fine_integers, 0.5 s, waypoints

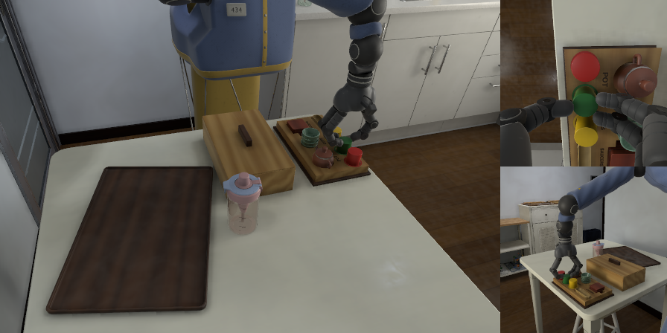R 687 98 60, 0 1 -100, -11 -99 -1, 29, tips 0 -26 157, 15 26 160, -15 25 159. Camera 1389 -462 636, -73 29 -62, 34 94 3
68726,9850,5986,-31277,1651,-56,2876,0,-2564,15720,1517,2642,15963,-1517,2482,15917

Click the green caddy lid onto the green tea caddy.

68821,9861,6805,-31257,1666,2,1418,0,-1185,15182,1517,1189,15420,-1517,1230,15497
